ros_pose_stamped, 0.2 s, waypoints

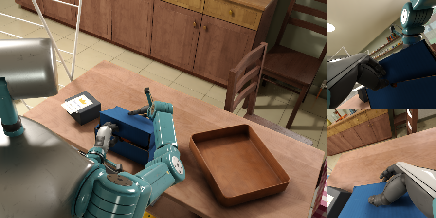R 660 9 868, -4 83 -55, 84 -27 -46, 60, tips 19 8 124, 21 84 125, 4 81 125. L 509 22 873, 81 2 -58, -53 -41 -74, 14, tips 15 -32 124, 21 -62 125, 4 -62 126. Base. Camera -259 -454 1778, 71 27 -65, 42 -90 9
right_pose: {position: {x: 0.6599, y: 0.0094, z: 0.8677}, orientation: {x: -0.768, y: -0.433, z: -0.214, w: 0.421}}
right_gripper: {position: 0.0596}
right_thumb: {thumb_x: 0.0195, thumb_y: 0.0081, thumb_z: 0.1245}
right_index: {index_x: 0.0211, index_y: 0.0844, index_z: 0.1250}
right_middle: {middle_x: 0.0043, middle_y: 0.0810, middle_z: 0.1252}
left_pose: {position: {x: 0.5093, y: 0.0220, z: 0.8731}, orientation: {x: -0.750, y: 0.479, z: -0.379, w: 0.254}}
left_gripper: {position: 0.0145}
left_thumb: {thumb_x: 0.0152, thumb_y: -0.0324, thumb_z: 0.1245}
left_index: {index_x: 0.0210, index_y: -0.0620, index_z: 0.1255}
left_middle: {middle_x: 0.0042, middle_y: -0.0618, middle_z: 0.1257}
base: {forward: 0.0000, left: 0.0000, turn_left: 0.000}

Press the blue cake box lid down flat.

right_pose: {position: {x: 0.6560, y: 0.0117, z: 0.8591}, orientation: {x: -0.765, y: -0.460, z: -0.229, w: 0.388}}
right_gripper: {position: 0.0580}
right_thumb: {thumb_x: 0.0132, thumb_y: 0.0101, thumb_z: 0.1245}
right_index: {index_x: 0.0210, index_y: 0.0846, index_z: 0.1250}
right_middle: {middle_x: 0.0042, middle_y: 0.0820, middle_z: 0.1253}
left_pose: {position: {x: 0.4998, y: 0.0223, z: 0.8742}, orientation: {x: -0.750, y: 0.478, z: -0.380, w: 0.255}}
left_gripper: {position: 0.0164}
left_thumb: {thumb_x: 0.0153, thumb_y: -0.0323, thumb_z: 0.1245}
left_index: {index_x: 0.0220, index_y: -0.0650, index_z: 0.1265}
left_middle: {middle_x: 0.0043, middle_y: -0.0612, middle_z: 0.1252}
base: {forward: 0.0001, left: 0.0002, turn_left: 0.000}
